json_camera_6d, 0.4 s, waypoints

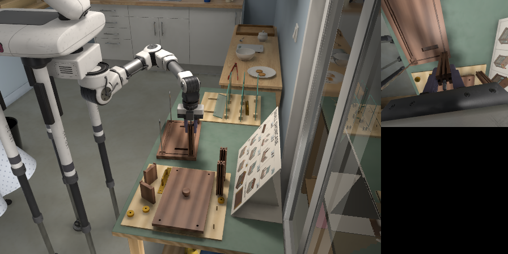R 2 12 1444, 2 84 55, 100 4 -9, 28. Base. Camera 965, -1 -84 -55
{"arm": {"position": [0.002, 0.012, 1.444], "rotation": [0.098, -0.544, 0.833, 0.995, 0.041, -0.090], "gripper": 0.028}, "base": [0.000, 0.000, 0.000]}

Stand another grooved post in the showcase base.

{"arm": {"position": [0.002, 0.017, 1.447], "rotation": [0.097, -0.544, 0.833, 0.995, 0.040, -0.090], "gripper": 0.000}, "base": [0.000, 0.000, 0.000]}
